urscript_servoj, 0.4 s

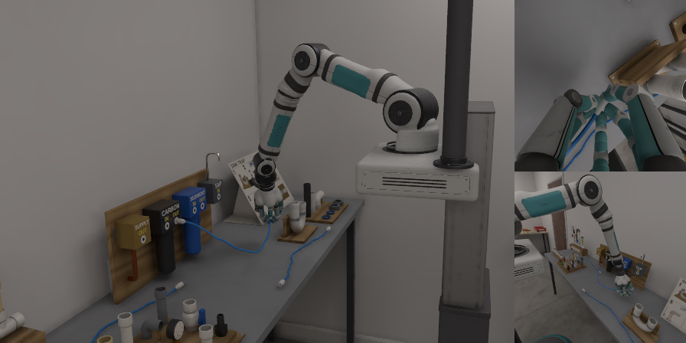R joints 19 60 94 122 -23 31, 592 -275 117, 9 -39 -92, -100 -7 -7, 9, tips 0 -12 145, 21 -7 145, 7 11 146, -7 12 145, -12 -5 145. Torso joints 937. Base. Camera -102 1436 711, 39 -90 -22, -92 -39 -4
servoj([0.3369, 1.0507, 1.6371, 2.1338, -0.4084, 0.5388])
rq_move(240)
set_thumb([0.000, -0.012, 0.145])
set_index([0.021, -0.007, 0.145])
set_middle([0.007, 0.011, 0.146])
set_ring([-0.007, 0.012, 0.145])
set_little([-0.012, -0.005, 0.145])
set_torso([0.937])
set_base([0.000, 0.000, 0.0000])

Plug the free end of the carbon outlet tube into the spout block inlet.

servoj([0.2968, 0.9664, 1.7697, 1.4152, -0.3722, 0.8984])
rq_move(173)
set_thumb([0.000, 0.026, 0.108])
set_index([-0.027, 0.009, 0.091])
set_middle([-0.022, -0.031, 0.082])
set_ring([0.021, -0.029, 0.084])
set_little([0.034, 0.011, 0.084])
set_base([0.000, 0.000, -0.0001])
